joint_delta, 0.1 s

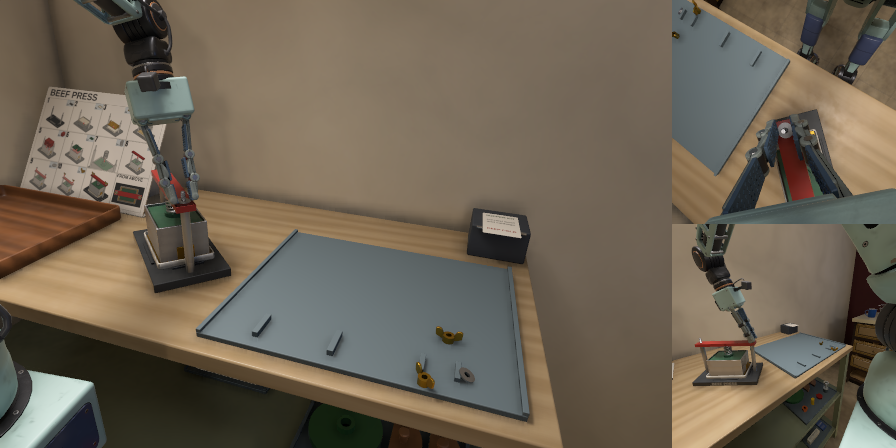R joints -33 31 -33 92 0 76 -38, 479 7 180, -22 -28 -93, -66 75 -7, 21. Torso joints 361. Base. Camera -173 -371 440, 90 15 -40, 18 -98 5

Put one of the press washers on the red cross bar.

R500500500501500499500510 B500500500
